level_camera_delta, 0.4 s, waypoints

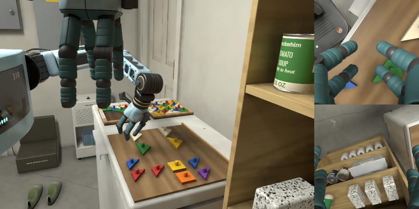R -76 75 306, 0 100 0, -3 0 100, 112, tips 19 -66 131, 19 66 131, -19 66 131, -19 -66 131. L -97 378 781, -35 90 25, 57 -1 82, 23, tips 19 20 131, 19 -19 131, -19 -20 131, -19 20 131. Base. Camera 473, 1 32 95, 100 -2 0

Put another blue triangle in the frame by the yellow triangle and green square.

R500500500500500500500 L507520426499488500500t500500500i500500500m500500500r500500500 B500500500
